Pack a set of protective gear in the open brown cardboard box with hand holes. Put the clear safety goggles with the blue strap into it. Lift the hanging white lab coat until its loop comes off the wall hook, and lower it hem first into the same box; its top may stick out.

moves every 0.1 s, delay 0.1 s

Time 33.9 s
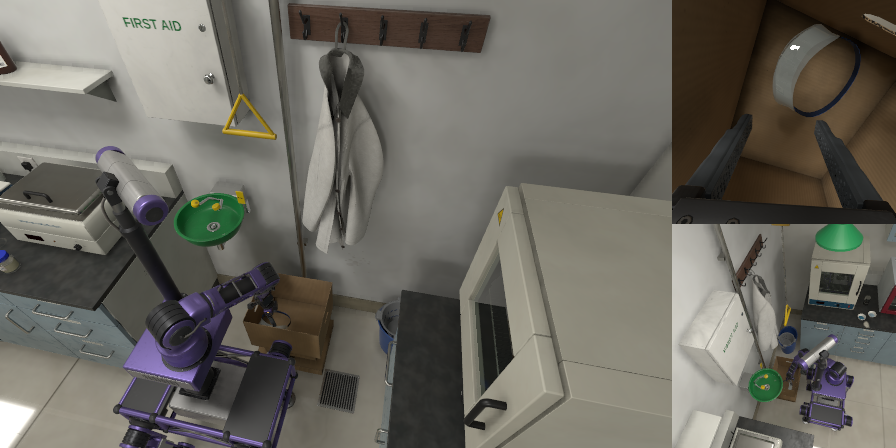C546 R422910474511599502491499600068e436768439

R499446501499499500500
R500446502500498499500
R501447503501496499500
R501447505501495498500e505453496
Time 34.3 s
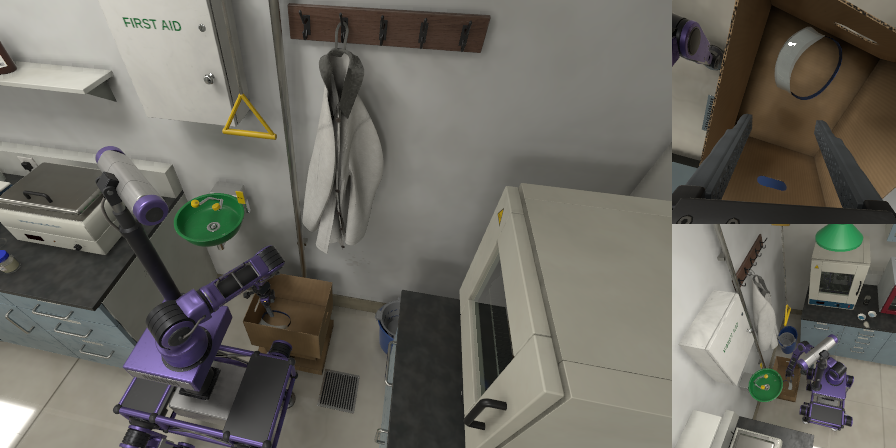C546 R422883474512599503488498599068e443740439

R502447507501493497500e503455495
R503447508502490496500
R505448511503488495500
R505451511503486494500
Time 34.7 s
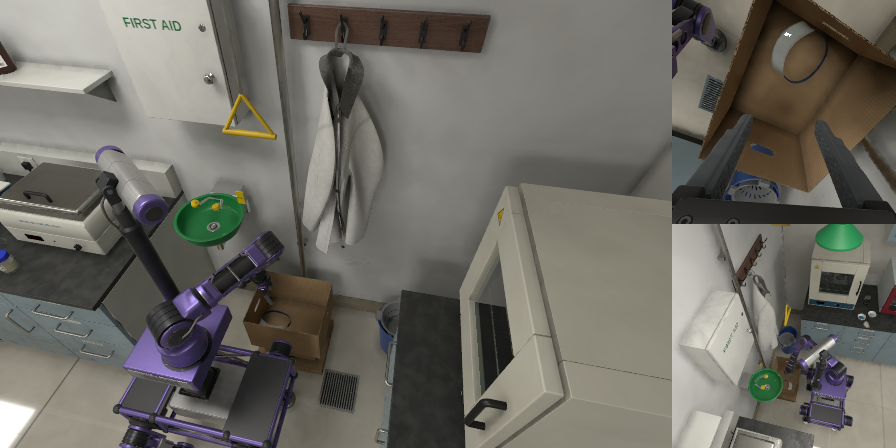C546 R423862477515599507478496597068e444724437

R506452513504485494500
R506454513504484493500
R506456513504484493500e492463487
R506456514505484493500
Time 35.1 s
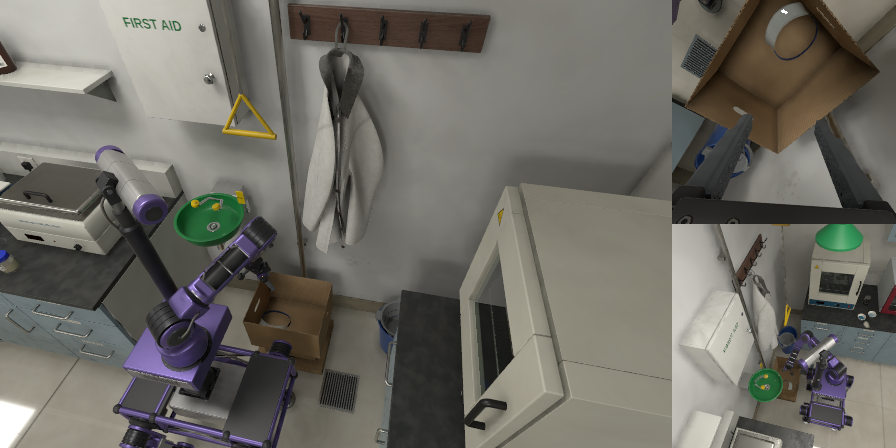C546 R425841483522596517456494590068e440705434

R507455514505484493500
R507453514505484493500
R508452513505485493500
R509450513506486492500e487465476
